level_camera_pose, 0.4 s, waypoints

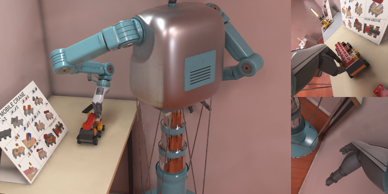R 298 994 1808, 41 91 -5, -78 38 51, 96, tips 15 -12 123, 21 106 124, 4 106 125. L -236 886 1573, 0 100 -1, 16 1 99, 3, tips 15 -33 124, 16 -58 126, 6 -44 64. Base. Camera 982, 0 45 89, 100 1 0
R574748702541591495422538551096t500500500i500500500m500500500 L441722643500600499516501599003t500500500i500500500m500500500 B500500500

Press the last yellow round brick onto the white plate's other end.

L441721643500600499516501599007t500503500i500497500
